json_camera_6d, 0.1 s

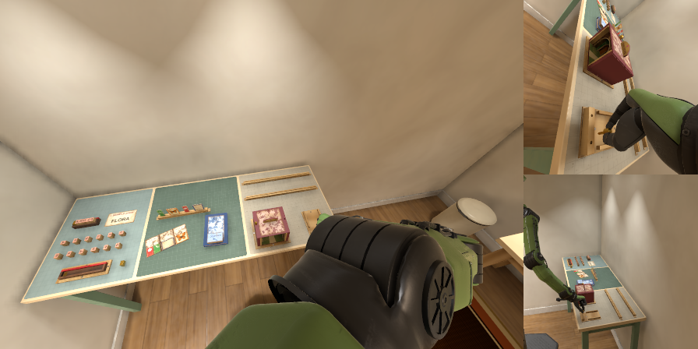R 289 240 875, 18 31 93, -91 -31 28, 1, tips 15 35 124, 17 57 125, 7 45 63, -10 43 56. Base. Head -43 49. Camera 886, 0 -66 -76
{"arm": {"position": [0.289, 0.240, 0.875], "rotation": [-0.379, 0.899, -0.221, -0.907, -0.314, 0.281], "gripper": 0.001, "thumb": [0.015, 0.035, 0.124], "index": [0.017, 0.057, 0.125], "middle": [0.007, 0.045, 0.063], "ring": [-0.010, 0.043, 0.056]}, "base": [0.000, 0.000, 0.000], "head": [-0.754, 0.856]}

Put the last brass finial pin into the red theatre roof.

{"arm": {"position": [0.250, 0.226, 0.872], "rotation": [-0.401, 0.891, -0.214, -0.896, -0.332, 0.296], "gripper": 0.000, "thumb": [0.018, 0.051, 0.119], "index": [0.019, 0.043, 0.121], "middle": [0.007, 0.045, 0.063], "ring": [-0.010, 0.042, 0.056]}, "base": [0.000, 0.000, 0.001], "head": [-0.754, 0.856]}
